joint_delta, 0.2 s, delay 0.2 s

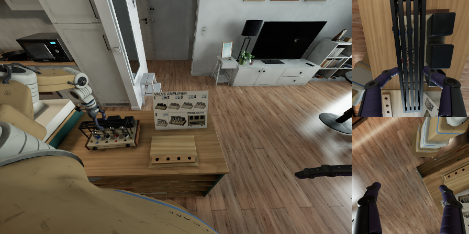R joints 130 39 -105 122 -84 32 81, 318 -257 1278, 0 0 -100, 0 100 0, 126, tips 0 -74 146, 0 74 147. L joints 95 76 -123 62 -64 14 -67, 286 661 1036, 1 1 -100, 83 56 2, 49, tips 0 35 146, 0 -31 146. Torso joints 712. Base. Head 29 46. Camera 86 41 1582, 61 33 -72, 48 -88 0

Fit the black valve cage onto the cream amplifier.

L485498501494514510506485t500475493i500536487 B500500500
